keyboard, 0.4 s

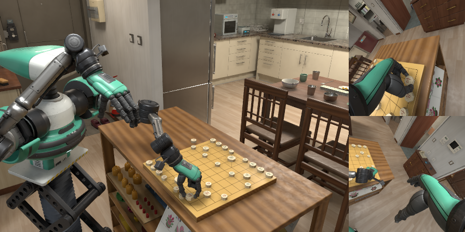R -164 323 739, 0 100 0, 93 0 -37, 96, tips 15 -12 123, 21 106 124, 4 106 125, -13 107 122, -28 104 102. L 46 684 846, 0 100 -1, -97 0 23, 14, tips 15 -26 124, 15 -66 125, 7 -45 63, -10 -43 56, -22 -41 51. Base. Camera 751, -1 40 92, 100 2 0

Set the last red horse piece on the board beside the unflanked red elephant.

L> d1 f19 s2 x14
